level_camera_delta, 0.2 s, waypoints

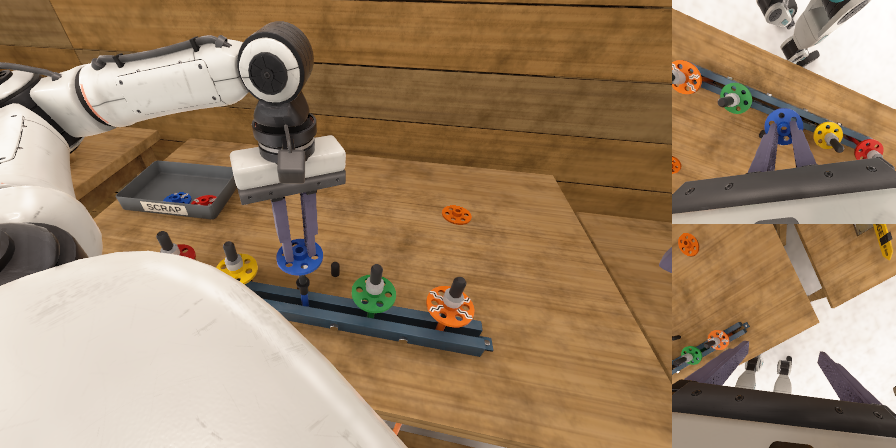R 373 222 148, 0 100 0, 66 0 -75, 128. L -56 343 325, 0 100 0, -94 0 -33, 23. Base. Head 49 42. Camera 515, 0 67 74, 100 0 0

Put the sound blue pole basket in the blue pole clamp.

R500500500 L500550500499500500477 B500500500
